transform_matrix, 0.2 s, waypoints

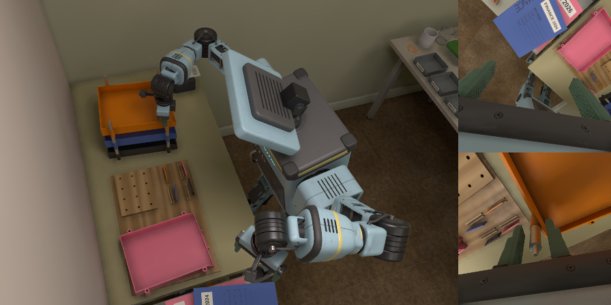R 347 -396 239, 0 0 -100, -42 -91 0, 32. L 358 371 569, 1 -1 -100, 45 -89 1, 110. Base. Camera 649 627 1611, -29 -47 -83, -91 42 8
right matrix: 0.905 -0.425 0.001 0.347 -0.425 -0.905 0.003 -0.396 0.000 -0.003 -1.000 0.239; gripper: 0.032
left matrix: 0.892 0.451 0.006 0.358 0.451 -0.892 -0.005 0.371 0.003 0.007 -1.000 0.569; gripper: 0.110
base: 0.000 0.000 0.000

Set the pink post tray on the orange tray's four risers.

right matrix: 0.905 -0.425 0.001 0.351 -0.425 -0.905 0.003 -0.387 -0.001 -0.003 -1.000 0.299
left matrix: 0.892 0.451 0.006 0.358 0.451 -0.892 -0.005 0.370 0.003 0.007 -1.000 0.569
